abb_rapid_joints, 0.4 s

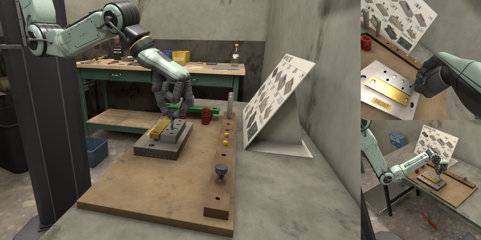R joints -33 7 99 11 -71 -19, 499 339 136, 1 0 -100, 62 78 0, 16, tips 20 38 148, 30 74 150, 8 72 150, -14 51 67. Torso joints 839. Base. Camera 1065 107 321, -86 39 -33, 41 91 2
MoveAbsJ [-33.1,7.1,99.4,11.2,-71.1,-18.7], vmax, fine, tool0;
g_MoveTo 15.9;
Set_thumb [20.2,38.3,148.2];
Set_index [30.5,74.3,149.8];
Set_middle [7.9,72.2,149.6];
Set_ring [-13.5,51.3,67.1];
Set_torso [838.8];
Set_base [0.0,0.0,0.0];

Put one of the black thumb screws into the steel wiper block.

MoveAbsJ [-33.1,6.5,99.4,12.1,-71.2,-19.6], vmax, fine, tool0;
g_MoveTo 1.1;
Set_thumb [22.2,62.0,140.1];
Set_index [28.4,61.4,145.7];
Set_middle [7.4,60.5,144.4];
Set_ring [-13.5,51.4,67.1];
Set_base [0.1,0.0,0.0];
